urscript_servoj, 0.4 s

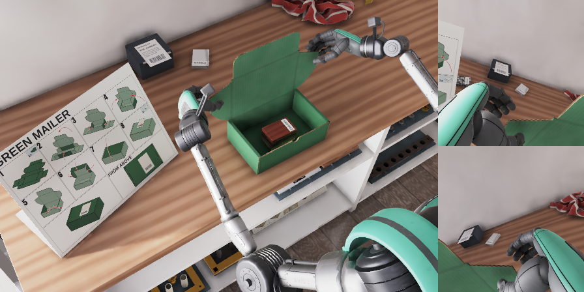R joints 35 20 -7 87 49 -53 46, 664 -169 1040, 31 81 -50, 94 -35 1, 40, tips 15 19 124, 21 75 125, 4 74 125, -13 75 122, -28 77 109. L joints 38 21 -7 82 54 -55 40, 669 169 1041, 25 -82 -51, -96 -29 0, 40, tips 15 -19 124, 21 -74 125, 4 -74 125, -12 -75 122, -28 -77 110. Torso joints 306. Base. Camera -79 602 1924, 53 -32 -78, -53 -85 -1
servoj([0.6098, 0.3575, -0.1276, 1.5163, 0.8576, -0.9279, 0.7961]) # right
rq_move(149) # right
set_thumb([0.015, 0.019, 0.124]) # right
set_index([0.021, 0.075, 0.125]) # right
set_middle([0.004, 0.074, 0.125]) # right
set_ring([-0.013, 0.075, 0.122]) # right
set_little([-0.028, 0.077, 0.109]) # right
servoj([0.6647, 0.3582, -0.1304, 1.4383, 0.9395, -0.9638, 0.7032]) # left
rq_move(149) # left
set_thumb([0.015, -0.019, 0.124]) # left
set_index([0.021, -0.074, 0.125]) # left
set_middle([0.004, -0.074, 0.125]) # left
set_ring([-0.012, -0.075, 0.122]) # left
set_little([-0.028, -0.077, 0.110]) # left
set_torso([0.306])
set_base([0.000, 0.000, 0.0000])

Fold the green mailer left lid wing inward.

servoj([0.6134, 0.3510, -0.1327, 1.5096, 0.8476, -0.9218, 0.7991]) # right
rq_move(157) # right
set_thumb([0.015, 0.022, 0.124]) # right
set_index([0.021, 0.073, 0.125]) # right
set_middle([0.004, 0.071, 0.125]) # right
set_ring([-0.013, 0.071, 0.122]) # right
set_little([-0.028, 0.073, 0.109]) # right
servoj([0.6645, 0.3528, -0.1349, 1.4327, 0.9322, -0.9554, 0.7042]) # left
rq_move(157) # left
set_thumb([0.015, -0.022, 0.124]) # left
set_index([0.021, -0.071, 0.125]) # left
set_middle([0.004, -0.072, 0.125]) # left
set_ring([-0.012, -0.071, 0.122]) # left
set_little([-0.028, -0.075, 0.110]) # left
set_base([0.000, 0.000, 0.0001])
